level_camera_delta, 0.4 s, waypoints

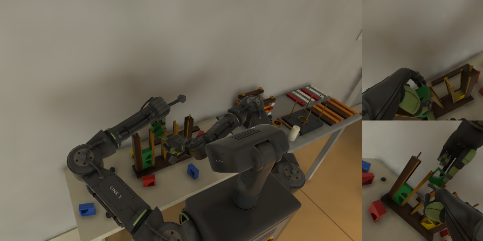R -4 814 709, -16 96 21, -58 -27 77, 0, tips 28 84 87, 29 142 99, 6 40 64, -10 38 59, -21 38 54. L -53 710 781, 19 98 11, 49 0 -87, 41, tips 15 -19 125, 24 -75 125, 6 -75 125, -10 -41 63, -22 -40 57. Base. Camera 1736, 3 66 75, 100 -5 0

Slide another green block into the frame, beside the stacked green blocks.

R500510499500500499500t500499501i494505493m500499501r500500501l500500500 L499491501500500500499t500500500i500500500m500499500r500500503l501500502 B499501500
